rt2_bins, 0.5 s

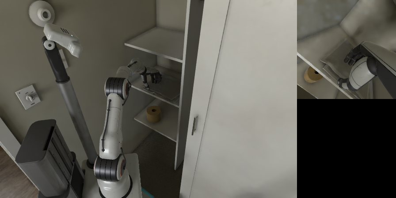R 347 744 911, 18 -2 -98, 61 79 9, 65, tips 21 23 176, 30 110 178, 5 110 178, -18 110 173, -39 113 155. Camera 206 -502 1798, 7 77 -64, 99 -13 -4

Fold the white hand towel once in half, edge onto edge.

0 145 106 124 138 136 35 86 128 122 128 128 134 128 128 133 128 128 134 128 128 134 129
